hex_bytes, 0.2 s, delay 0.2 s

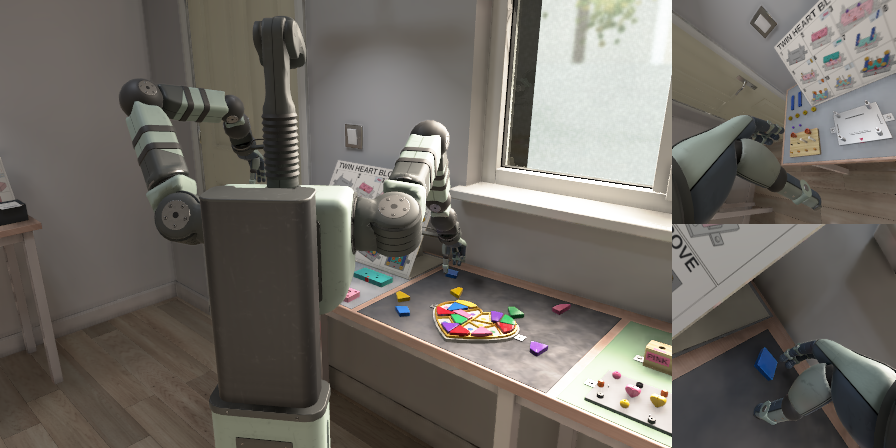R 331 615 1474, 0 100 0, 60 0 80, 63, tips 12 2 104, 20 77 106, 5 78 105, -8 34 55. L -233 354 1494, 0 100 0, -16 0 -99, 81, tips 13 10 103, 18 -89 104, 3 -89 105, -11 -90 102. Base. Camera 661, -1 31 95, 100 2 0

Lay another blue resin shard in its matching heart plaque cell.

83484B83F7FE81B853374800800800800800800800800800800800800800800800800800800000800800800800800800800800800800800800800800800
